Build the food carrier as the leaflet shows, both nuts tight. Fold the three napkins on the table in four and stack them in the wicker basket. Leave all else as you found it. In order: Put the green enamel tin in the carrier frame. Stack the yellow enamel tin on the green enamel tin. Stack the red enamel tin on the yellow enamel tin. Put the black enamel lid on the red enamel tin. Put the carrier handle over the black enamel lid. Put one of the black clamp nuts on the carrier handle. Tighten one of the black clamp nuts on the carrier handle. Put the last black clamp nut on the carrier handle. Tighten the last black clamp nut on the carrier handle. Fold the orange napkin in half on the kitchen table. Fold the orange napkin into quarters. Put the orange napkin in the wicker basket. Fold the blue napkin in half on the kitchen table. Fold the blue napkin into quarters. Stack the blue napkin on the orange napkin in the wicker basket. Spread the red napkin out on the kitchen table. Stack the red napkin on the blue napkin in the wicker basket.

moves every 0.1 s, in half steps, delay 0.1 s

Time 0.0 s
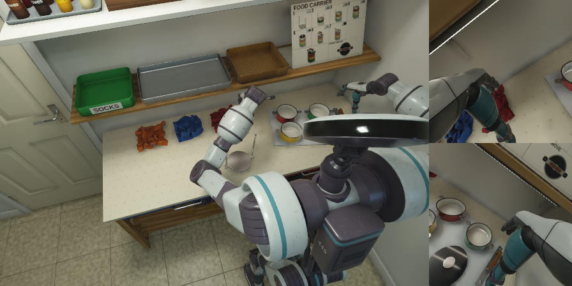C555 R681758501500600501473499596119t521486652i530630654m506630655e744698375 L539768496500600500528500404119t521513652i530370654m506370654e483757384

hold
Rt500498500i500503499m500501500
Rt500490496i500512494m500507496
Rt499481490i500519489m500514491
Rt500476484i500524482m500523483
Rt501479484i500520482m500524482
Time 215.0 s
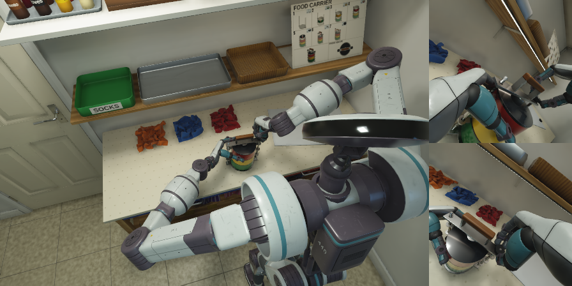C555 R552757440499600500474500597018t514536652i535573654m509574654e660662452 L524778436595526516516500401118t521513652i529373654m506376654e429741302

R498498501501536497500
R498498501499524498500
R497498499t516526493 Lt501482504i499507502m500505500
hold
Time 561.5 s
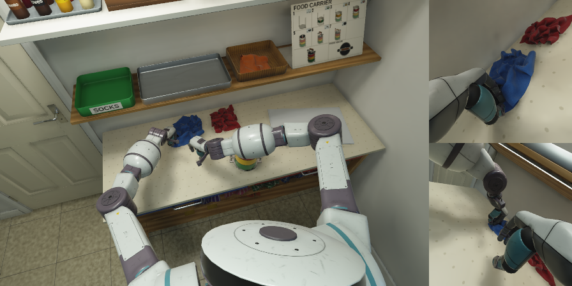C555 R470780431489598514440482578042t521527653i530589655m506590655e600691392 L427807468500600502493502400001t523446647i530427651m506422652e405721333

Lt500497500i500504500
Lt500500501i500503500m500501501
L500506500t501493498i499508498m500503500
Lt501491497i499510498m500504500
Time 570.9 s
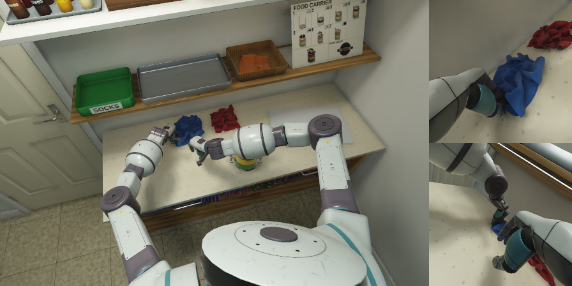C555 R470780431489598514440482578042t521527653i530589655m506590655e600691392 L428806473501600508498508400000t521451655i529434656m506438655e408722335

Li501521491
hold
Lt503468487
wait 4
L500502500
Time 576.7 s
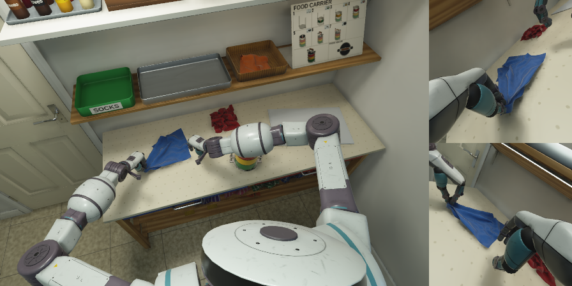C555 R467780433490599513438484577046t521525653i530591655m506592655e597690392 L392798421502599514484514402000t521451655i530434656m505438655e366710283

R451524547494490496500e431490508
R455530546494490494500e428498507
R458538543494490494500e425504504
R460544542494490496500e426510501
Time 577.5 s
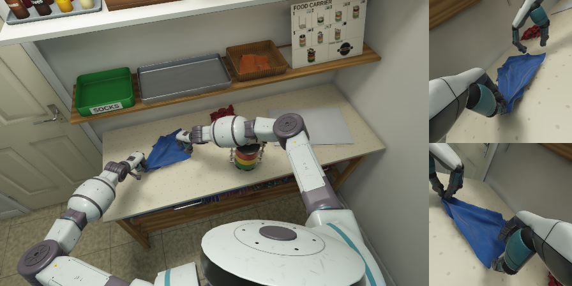C555 R450796450497600503429496570052t521522653i530594655m506595655e567692394 L392799421502599514484514402000t521451655i530434656m505438655e366710283

R496520506
hold
hold
hold
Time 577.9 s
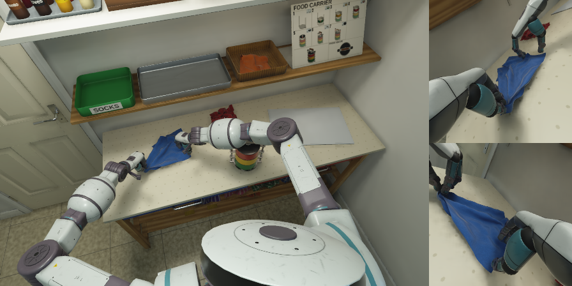C555 R448800452497600503429496570052t521522653i530594655m506595655e563696393 L392799421502599514484514402000t521451655i530434656m505438655e366710283

hold
hold
R503506503500516500500
R506512504500528500500e495512498
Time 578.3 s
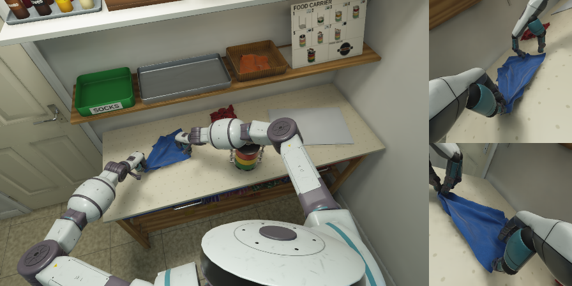C555 R448801452497600503429495570052t521522653i530594655m506595655e564696393 L392799421502599514484514402000t521451655i530434656m505438655e366710283

R505518502500522500500e493514498
R501516502e495512498
R500516500e497510497
R500512500e497506497
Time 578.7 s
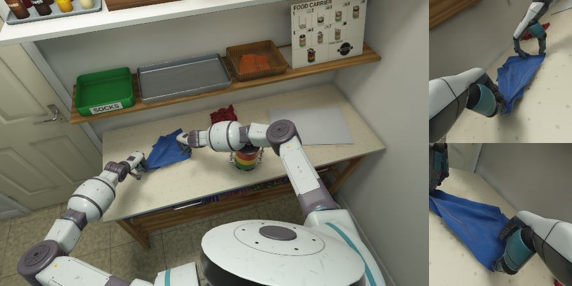C555 R449804453497600503439496579052t521522653i530594655m506595655e563699392 L392799421502599514484514402000t521451655i530434656m505438655e366711283

R500510500
R499508498
hold
Rt501499500
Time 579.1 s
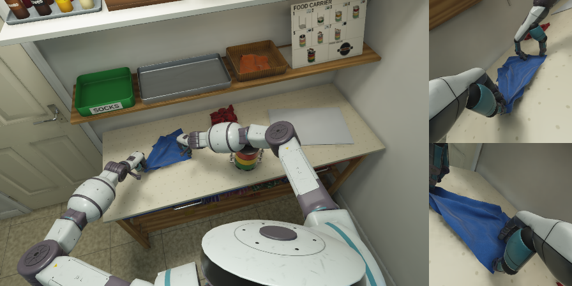C555 R449805453497600503439496579052t521522653i530594655m506595655e562700392 L392799421502599514484514402000t521451655i530434656m505438655e366710283

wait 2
Rt501502500i500498500m500499500
R498504501503500501500t501506499i500496499m500497499
R499504503t502513499i500492499m500495499
R499504503t502520497i500489498m500494498
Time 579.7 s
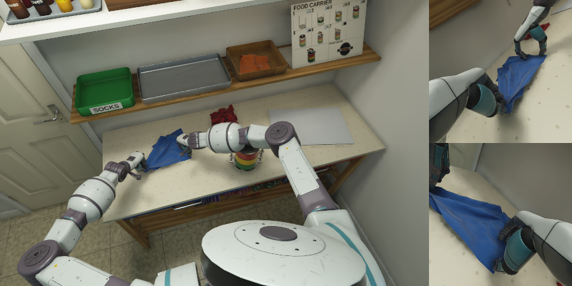C555 R449806453497600504439495579049t521523653i530591654m506593654e562700392 L392799421502599514484514402000t521451655i530434656m505438655e366710283

R497504503t502525495i500486497m500492498
Rt502519495i500488497m500492498
R499500503t501510498i500492499m500493500
R499500503501500502500t500501500i500497500
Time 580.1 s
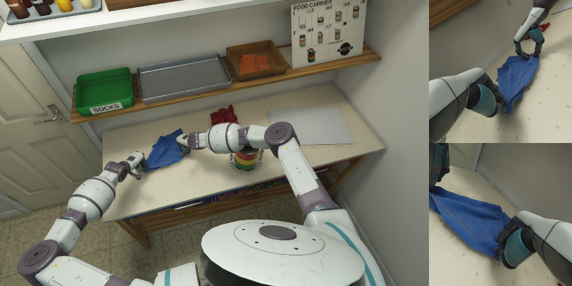C555 R449806453497600504439495579011t523549648i530576651m506584652e562701392 L392799421502599514484514402000t521451655i530434656m505438655e366710283

Rt499496502i500500501
R499500503503500501500t499495502i500501501m500498500
Rt499494503i500502502m500499501
Rt499494502i500502501
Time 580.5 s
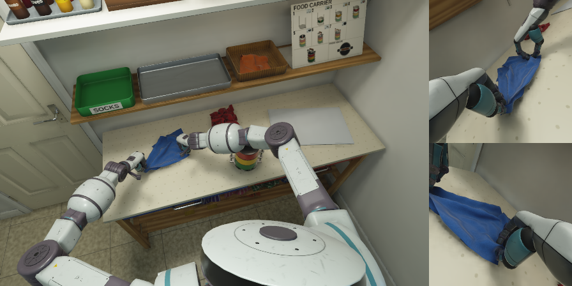C555 R448806454496600505439493579012t523546650i530576652m506580653e562701391 L392799421502599514484514402000t521451655i530434656m505438655e366710283

R498502501t499495502i500502501
R500502500
Rt500496502
Rt500496501i500501500
hold
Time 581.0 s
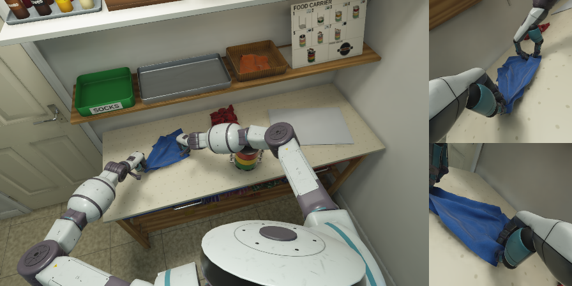C555 R448806454496600506439493579017t522542652i530578654m506580654e562701391 L392799421502599514484514402000t521451655i530434656m505438655e366710283

R500504500t500496501i500501501
Rt500495501i500501501
R500504500501500502500i500501501
R499504503t500497501m500501500
R499504503503500501500t500501500i500497499m500499500
Rt500504499i500495498
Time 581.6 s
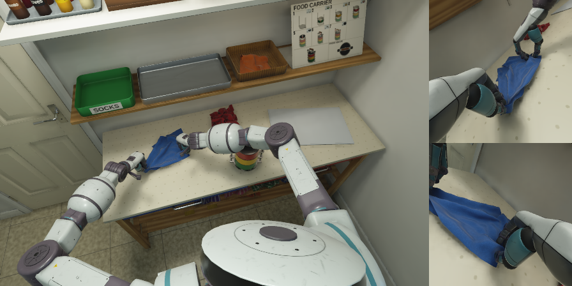C555 R448806454495600506439493579019t522541652i530580655m506580654e562701391 L392799421502599514484514402000t521451655i530434656m505438655e366710283

R500506500t501505499m500498500
hold
Rt501505499i500498500m500498500
Rt502513496i500493498m500496498
Rt502520493i499489496m500494497
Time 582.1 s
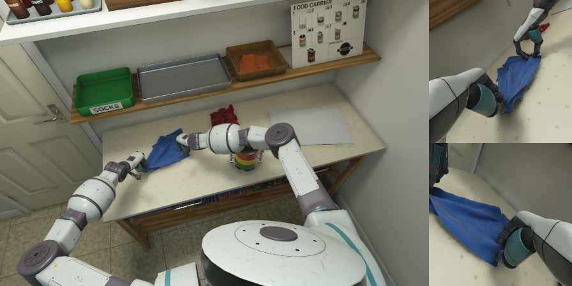C555 R448806454495600507439492579013t522543652i530575653m506579654e562702391 L392798421502599514484514402000t521451655i530434656m505438655e366710283

Ri499489497m500494498
hold
Rt501512496
Rt502514495i500490497m500496499
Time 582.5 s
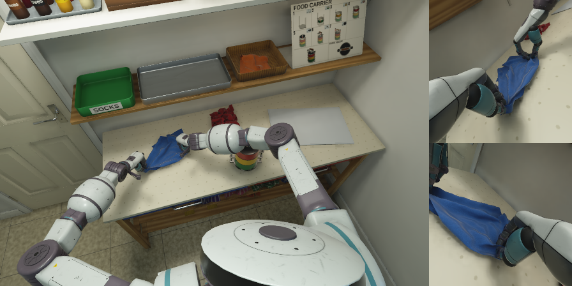C555 R448806455495600507439492579000t522551650i529570652m506573652e562702391 L392798421502599514484514402000t521451655i530434656m505438655e366710283

Rm500495499
Rt502515495i500489496
Ri500488496m501495499
hold
Rt502516494i500487496m501494498
Ri500486495m500494498
Rt501517493
Rm500494498
R500500500 L500498500
R501486497 L500490500
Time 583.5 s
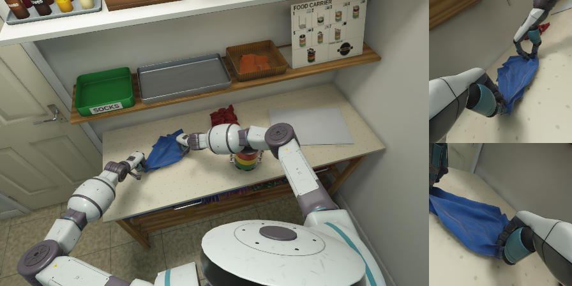C555 R448806455495600507439492579000t523552651i530571654m506572653e562702391 L392799421502599514484514402000t521451655i530434656m505438655e366710283

R501466496m500494497 L501478497
R501442491t501518493e519458510 L502462493
R505428483500498500500e525446510 L502450489498500501500
R508424474e533446509 L503442486
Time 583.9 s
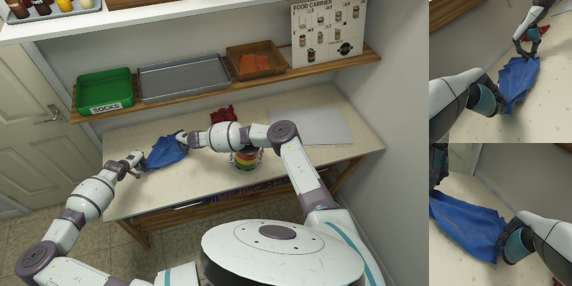C555 R448800454495600507439491579000t523552651i530571654m506572653e564698393 L392794420502599514484514402000t521451655i530434656m505438655e364709281

R507426468500498500500i499486495e534448507 L505438485498502501500
R511434460497498499500m501494498e534452507 L506444481496502499500
R510432456497496499500e536452506 L506442481496500499500
R511434454e536454504 L505438479
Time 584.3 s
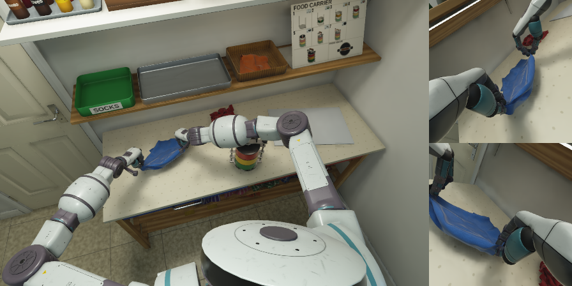C555 R450784447494600508438491578000t523552651i529570654m506572653e572687394 L393782417502599512484512402000t521451655i530434656m505438655e362703277

R512436451t502519492i500485494m500493497e532454501 L508442474496500501500
R514434450499498498500e530454500 L509442471
R513436448e529454498 L510442469499500503500
R516444445499498498500e527458499 L511446466499500503500
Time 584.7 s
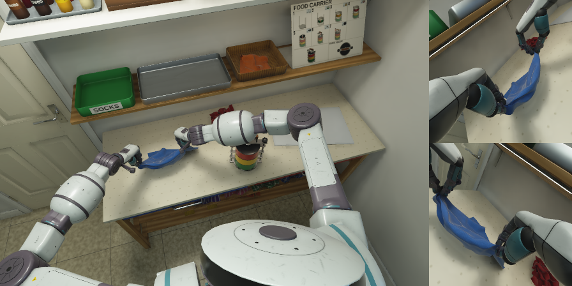C555 R452770437495600508436491577000t523551651i530570654m506571654e579677395 L395769412501599510484511402000t521451655i530434656m505438655e359697272

R516442445 L511444466
R518446443499500496500 L512448462496500501500
R519446440501498496500 L515448459
R521448439e523458494 L516452456499500503500
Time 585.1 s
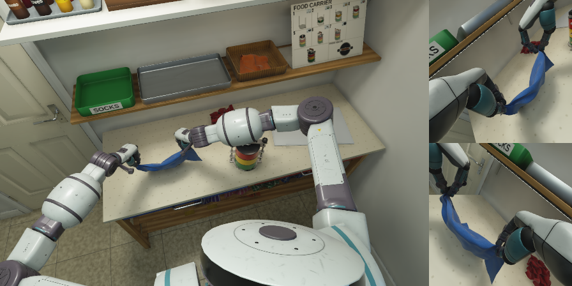C555 R456758425496600508436491576000t523551651i530570654m506571654e586669394 L397758404499600510484510402000t521451655i530434656m505438655e357693265

R520450438e521458493 L515454454
R521454435499500496500 L516454450498500501500
R521458435 L517458447
R521460433e519470493 L520462444
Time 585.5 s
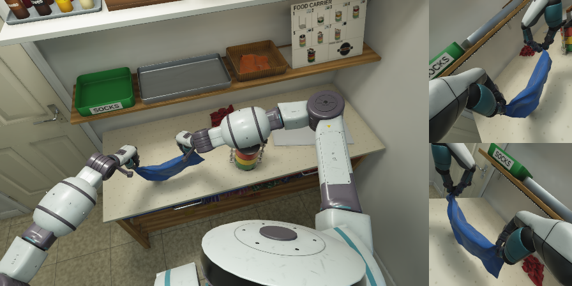C555 R461747412497600509435491576000t523551651i530570654m506571654e591662393 L400747394498600510484509402000t521451655i530434656m505438655e356688257

R522462432e519470493 L521464439498500501500
R524464432e516472492 L523464434
R524468430e512474493 L524468430
R522468431e512474493 L523468428
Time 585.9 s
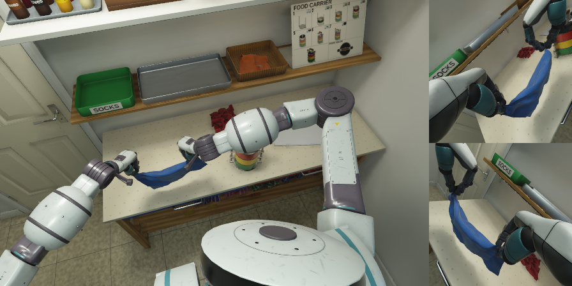C555 R465740399497600509435491576000t523551651i530570654m506571654e595656392 L404741383497600509484509402000t521451655i530434656m505438655e355684246

R522474432e511480494 L523476428
R519480446e507484495 L520480442
R514488463e503488497 L513488459
R507496483 L506496481
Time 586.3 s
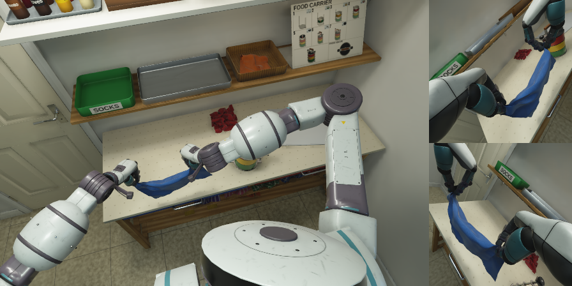C555 R470734385497600509435491575000t523551651i530570654m506571654e598652390 L410734368497600509484509402000t521451655i530434656m505438655e355680234

R501496496
L501500502
hold
hold
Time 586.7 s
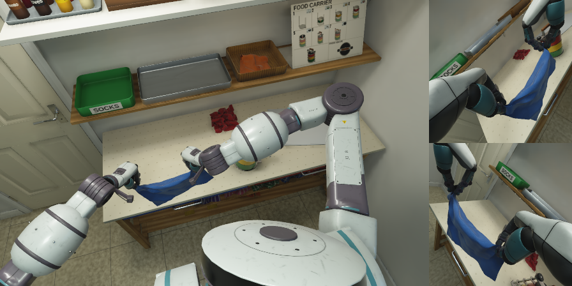C555 R472733381498600508435492576000t523551651i530570654m506571654e598651390 L411733364497600509484508402000t521451655i530434656m505438655e356680232

hold
hold
hold
hold
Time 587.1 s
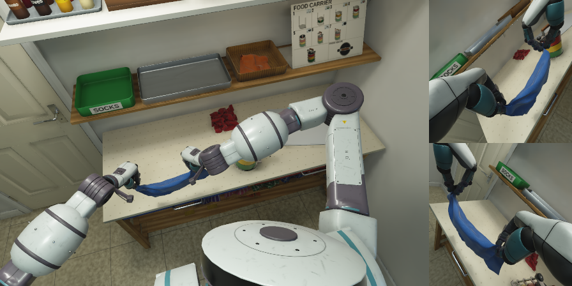C555 R472733381498600508435492576000t523551651i530570654m506571654e598651390 L411733364498600509484508402000t521451655i530434656m505438655e356680232

hold
hold
hold
hold
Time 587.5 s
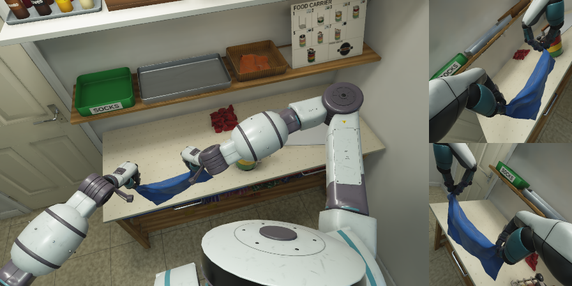C555 R472733381498600508435492576000t523551651i530570654m506571654e598651390 L411733364498600508484508402000t521451655i530434656m505438655e356680232

hold
hold
hold
hold
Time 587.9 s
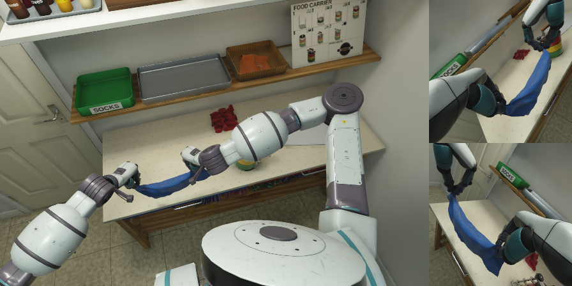C555 R472733381498600508435492576000t523551651i530570654m506571654e598651390 L411733364498600509484508402000t521451655i530434656m505438655e356680232

hold
hold
hold
hold
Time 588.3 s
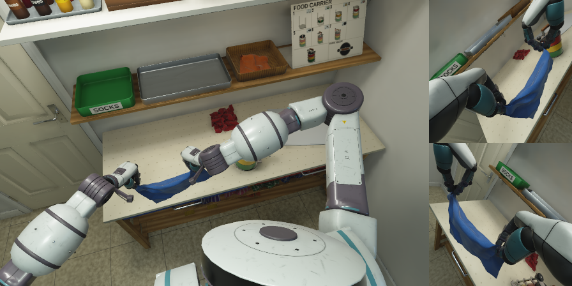C555 R472733381498600508435492576000t523551651i530570654m506571654e598651390 L411733364498600509484508402000t521451655i530434656m505438655e356680232

hold
hold
hold
hold
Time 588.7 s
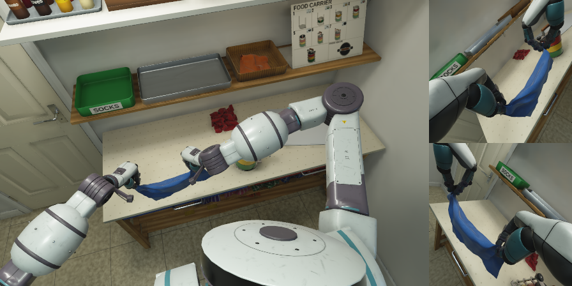C555 R472733381498600508435492576000t523551651i530570654m506571654e598651390 L411733364498600508484508402000t521451655i530434656m505438655e356680232

hold
hold
hold
hold
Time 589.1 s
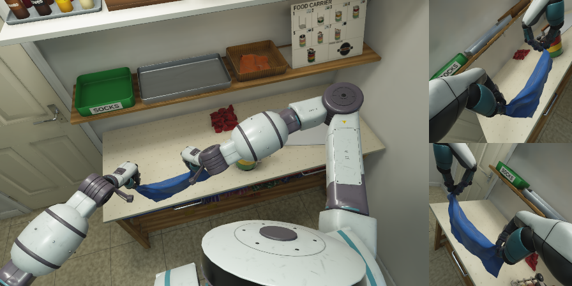C555 R472733381498600508435492576000t523551651i530570654m506571654e598651390 L411733364498600509484508402000t521451655i530434656m505438655e356680232

hold
B500501500
B498507500
B495515500
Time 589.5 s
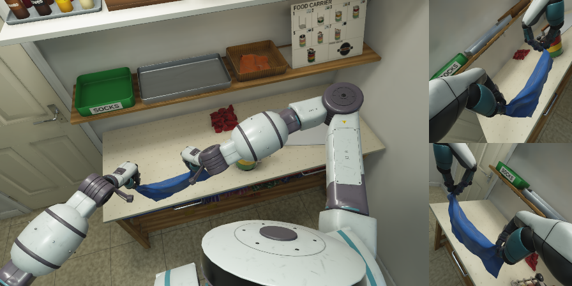C555 R472733381498600508435492576000t523551651i530570654m506571654e598651390 L411733364498600508484508402000t521451655i530434656m505438655e355680232

B492523499
B490529499
B489532500
B489531500
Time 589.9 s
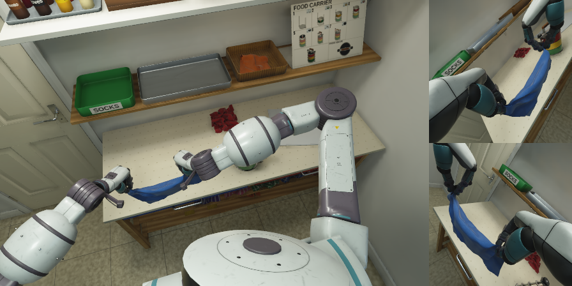C555 R463733375498600508435492576000t523551651i530570654m506571654e591651385 L402733358497600508484508402000t521451655i530434656m505438655e348680227

B491528500
B493522499
B495515499
hold
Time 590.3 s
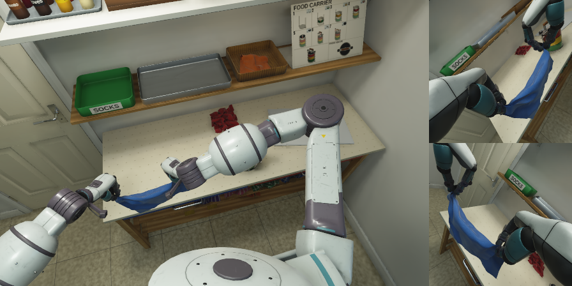C555 R453733368498600508435492576000t523551651i530570654m506571654e580651378 L392733351498600509484508402000t521451655i530434656m505438655e338680220

hold
hold
hold
hold
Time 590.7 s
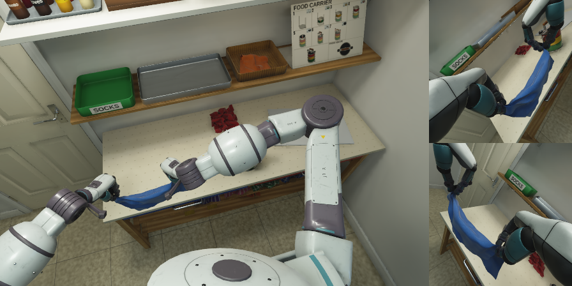C555 R453733368498600508435492576000t523551651i530570654m506571654e579651377 L392733351498600509484508402000t521451655i530434656m505438655e336680219

hold
hold
hold
hold
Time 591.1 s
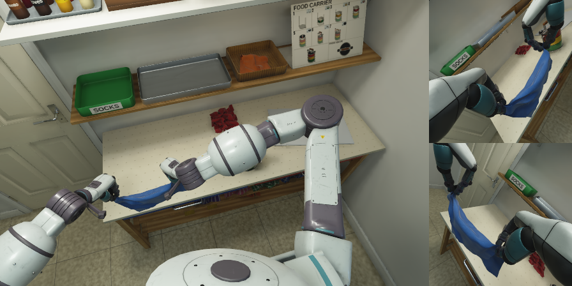C555 R453733368498600508435492576000t523551651i530570654m506571654e579651377 L392733351498600509484508402000t521451655i530434656m505438655e336680219

hold
hold
hold
hold
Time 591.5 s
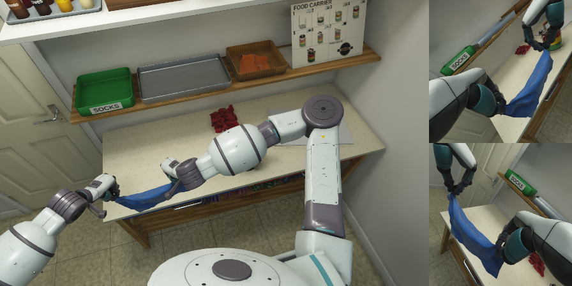C555 R453733368498600508435492576000t523551651i530570654m506571654e579651377 L392733351498600508484508402000t521451655i530434656m505438655e336680219

hold
hold
R503508501 L497502499
R503516501 L490504497
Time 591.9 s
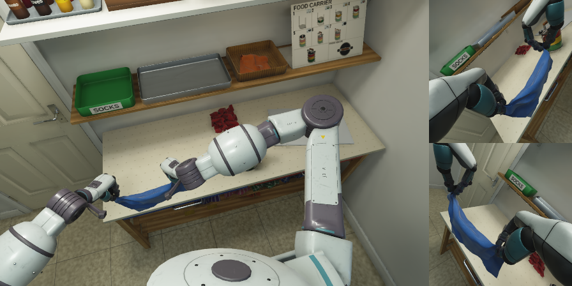C555 R453733368498600508435492576000t523551651i530570654m506571654e579651377 L392733351498600509484508402000t521451655i530434656m505438655e336680219

R504524501 L486506497
R506528500 L483508495
R506528498 L483508495
R504522499500498500500 L488506496
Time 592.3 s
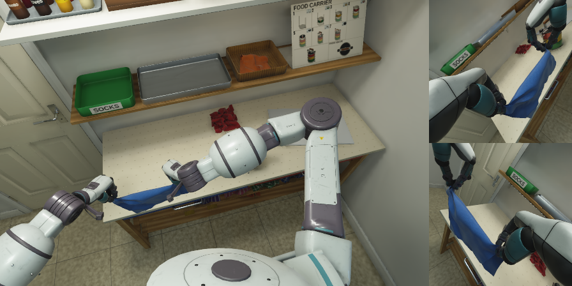C555 R454738368498600508435492576000t523551651i530570654m506571654e579654377 L389735350498600508484508402000t521451655i530434656m505438655e336679217

hold
hold
R500500500 L500500500
hold
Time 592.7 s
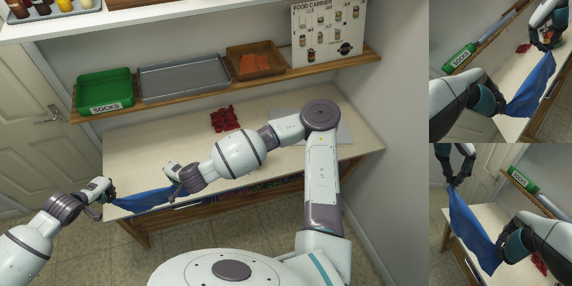C555 R454740368498600508435492575000t523551651i530570654m506571654e580657378 L388735350498600509484508402000t521451655i530434656m505438655e337679216

hold
hold
hold
hold
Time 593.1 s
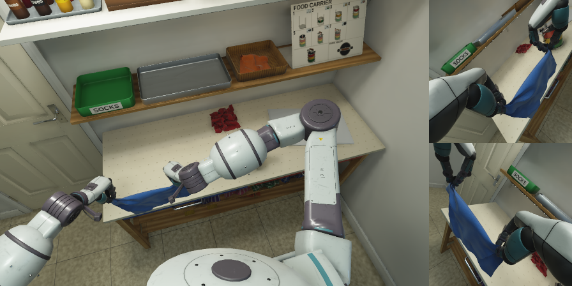C555 R454740368498600508435492575000t523551651i530570654m506571654e580657378 L388735350498600509484508402000t521451655i530434656m505438655e337679216

hold
hold
hold
hold
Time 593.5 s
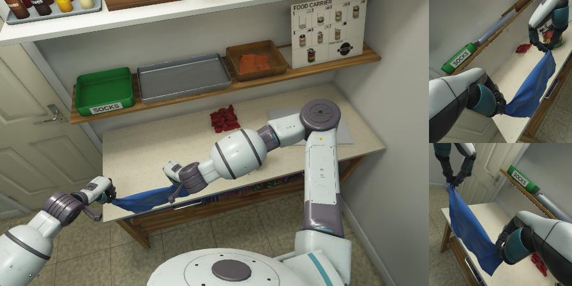C555 R454740368498600508435492575000t523551651i530570654m506571654e580657378 L388735350498600509484508402000t521451655i530434656m505438655e337679216

hold
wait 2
R493502511503500501500e496498501 L495500504500498500500
R485504524503498503500e496502501 L488500507500496500500
R477508536504496505500e494510502 L481500511502492499500
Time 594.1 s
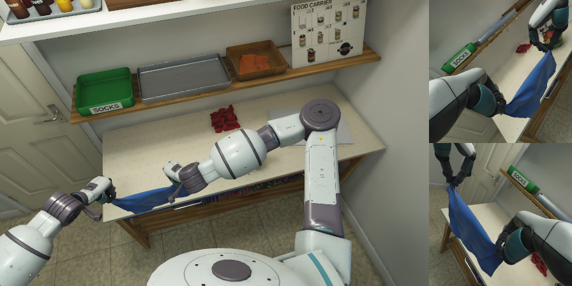C555 R454740369497600509435492575000t523551651i530570654m506571654e579657378 L388735350498600509484508402000t521451655i530434656m505438655e337679216

R470510547505494507500e497514503 L476500517502490499500
R467512550505492507500 L476504517502490499500
R465512551505492507500 L476502517502490499500
R463510551505494509500 L476502515502490499500
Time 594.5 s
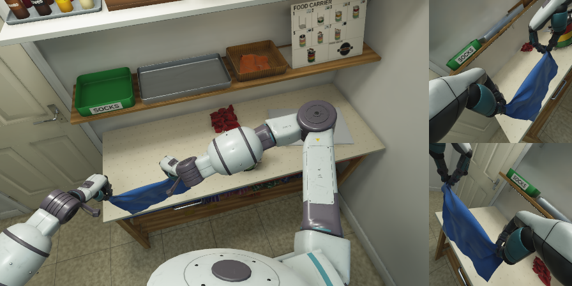C555 R448742377494599511432488573000t523551651i530570654m506571654e578659378 L384735353498600509490509401000t521451655i530434656m505438655e336679217

R464512549505494509500e487520505 L478502514502490499500
R464512547505494509500e484516504 L478504514504490499500
R462510548505492509500 L478502516504490499500
R460512548507492508500 L480504516502490499500
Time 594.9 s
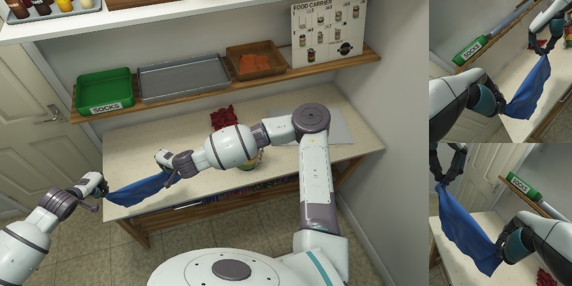C555 R439745389488598514430481568000t523551651i530570654m506571654e575663379 L378736356498599511498511401000t521451655i530434656m505438655e336680218

R461516546507494508500 L480506516502490499500
R459512546505494509500e479522506 L482504515502490499500
R459510546505494509500e476520504 L484504514502490499500
R459510545505492509500e476522504 L484504514502490499500
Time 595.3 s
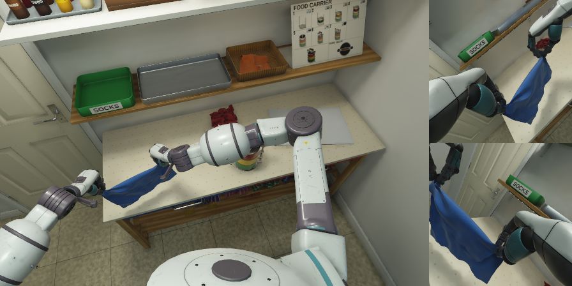C555 R432747397483597517428476565000t523551651i530570654m506571654e570668380 L375737359498599512505512401000t521451655i530434656m505438655e336680219

R458512543505492509500e476528504 L484504514504488499500
R458514543507494508500e474530503 L486506514504488501500
R457512545507494508500e473530501 L488506513503490501500
R456510543505492509500e473530501 L488506515502490499500
